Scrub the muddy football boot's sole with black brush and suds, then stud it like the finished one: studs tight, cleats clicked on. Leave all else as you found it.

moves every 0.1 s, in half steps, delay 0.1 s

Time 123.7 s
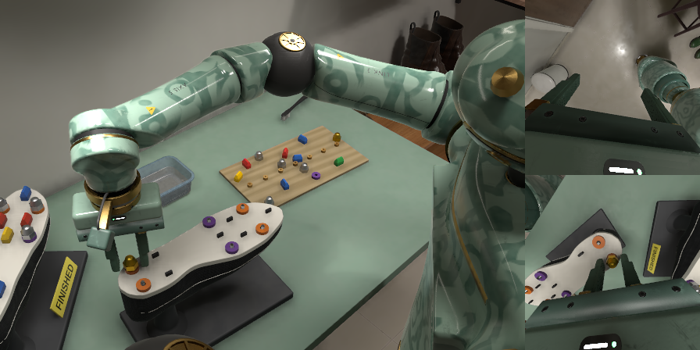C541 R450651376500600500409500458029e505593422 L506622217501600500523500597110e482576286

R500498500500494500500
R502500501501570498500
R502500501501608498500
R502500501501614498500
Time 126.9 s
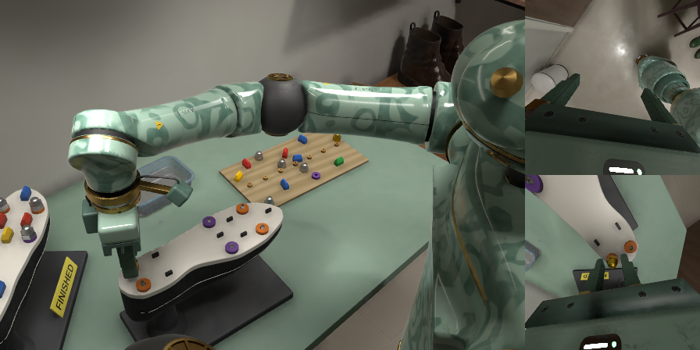C541 R450651376500600500521500402029e503611422 L506622217501600500523500597110e482576286

hold
hold
R501498498500454500500
R501500498500408500500
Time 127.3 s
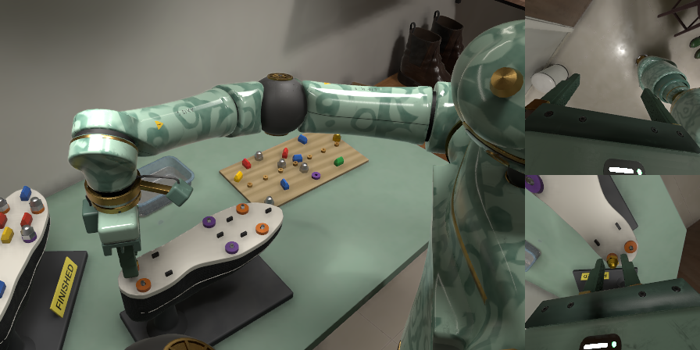C541 R450651376500600500524500403029e503610422 L506622217501600500523500597110e482576286

R500500500501386502500
R502498501499386502500
R502498501499386502500
R502498501499386502500
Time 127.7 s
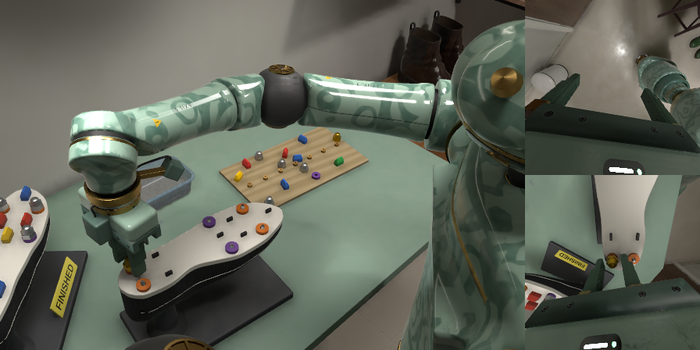C541 R450651376500600500587500451029e504606422 L506622217501600500523500597110e482576286

R502498501499386502500
R500498500499386502500e500490500
R500500500500386500500
R502500501500384500500
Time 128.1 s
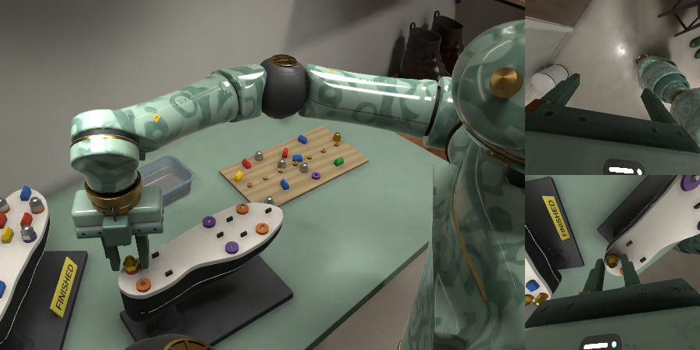C541 R450651376500600500595500531029e504603423 L506622217501600500523500597110e482576286

R502498501499386502500
R502498501499386502500
R500498500499386502500
R500498500499386502500
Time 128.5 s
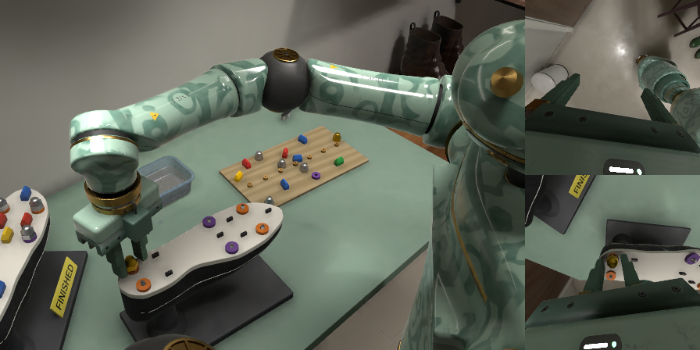C541 R450651376500600500540500592029e504600423 L506622217501600500523500597110e482576286

R500498500499386502500
R502498501499386502500
R502500501499386502500
R500500500499386502500
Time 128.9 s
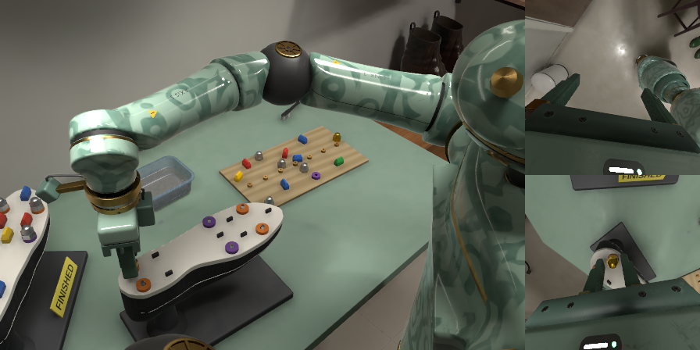C541 R450651376500600500459500591029e505597423 L506622217501600500523500597110e482576286

R500498500500386500500
R502498501500386500500e501496498
R502498501499386502500
R502500501499386502500
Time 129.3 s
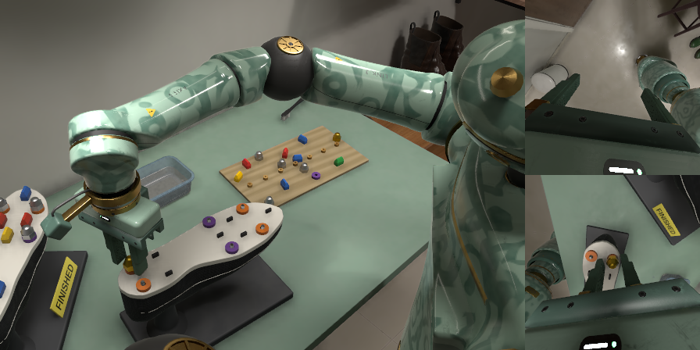C541 R450651376500600500405500531029e505596422 L506622217501600500523500597110e482576286

R500498500499386502500
R500498500500384500500
R502500501500386500500
R502500501499402502470
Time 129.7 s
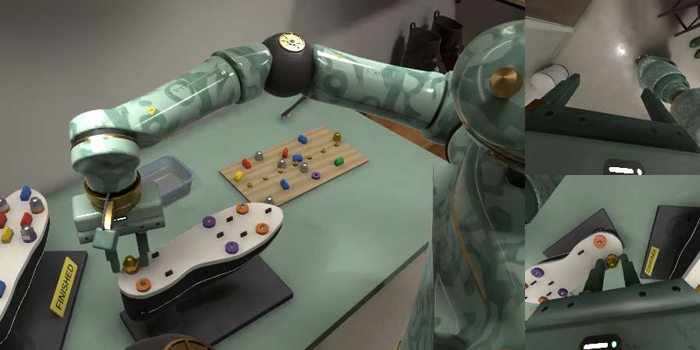C541 R450651376500600500413500450029e505594422 L506622217501600500523500597110e482576286

R500498500500480500500
R502498501501562498500
R502498501500606500500
R502498501500614500500
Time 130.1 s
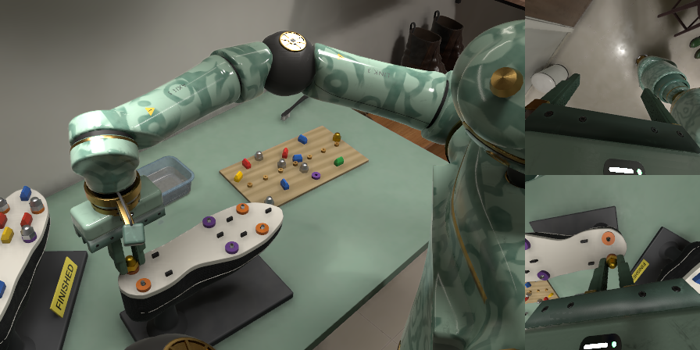C541 R450651376500600500412500452017e505594422 L506622217501600500523500597110e482576286

R500498500501616498500e498514499
R500498500501614498500
R500498500500616500500
R500498500500614500500
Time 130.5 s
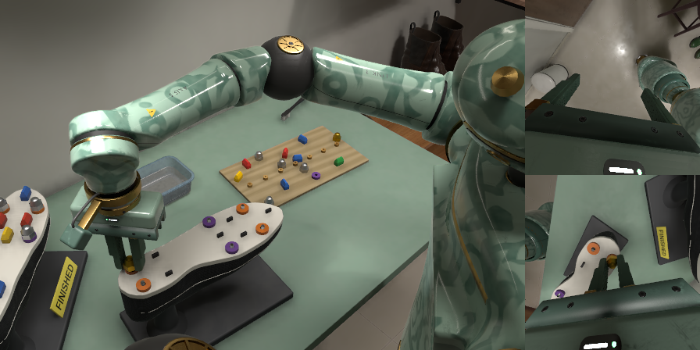C541 R450651376500600500406500533017e505596422 L506622217501600500523500597110e482576286

R502498501500614500500
R502498501501614498500
R500498500501614498500
R501498498500614500500e499514502
